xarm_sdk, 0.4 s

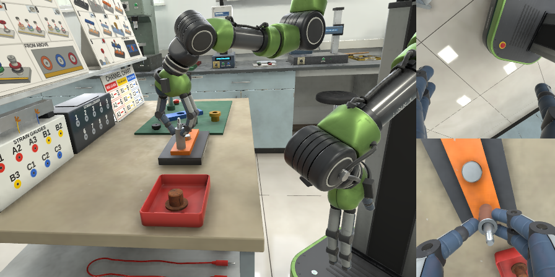R 582 -271 886, -2 4 -100, -61 79 4, 16, tips 0 -16 145, 12 16 147, -12 16 146. L 418 116 740, -30 7 -95, -94 -19 28, 126, tips 0 75 145, 12 -74 147, -12 -74 147. Base. Camera 884 341 1114, -50 -79 -36, -83 55 -5
right.set_servo_cartesian([582.4, -271.1, 885.7, 177.4, 0.7, -142.5])
right.set_gripper_position(105)
right.move_thumb(0.0, -16.5, 144.9)
right.move_index(11.5, 16.2, 146.7)
right.move_middle(-11.5, 16.2, 146.1)
left.set_servo_cartesian([418.4, 115.5, 740.4, 163.6, 7.1, -80.6])
left.set_gripper_position(850)
left.move_thumb(0.0, 75.2, 145.4)
left.move_index(11.5, -74.1, 146.5)
left.move_middle(-11.5, -74.1, 146.5)
base.move(0.0, 0.0, 0.0)

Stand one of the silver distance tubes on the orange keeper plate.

right.set_servo_cartesian([580.0, -274.7, 917.9, 177.4, 0.8, -142.5])
right.set_gripper_position(233)
right.move_thumb(0.0, -28.0, 145.0)
right.move_index(11.5, 27.7, 146.8)
right.move_middle(-11.5, 29.0, 146.2)
left.set_servo_cartesian([418.2, 115.7, 740.3, 163.6, 7.1, -80.6])
base.move(0.2, -0.1, 0.0)
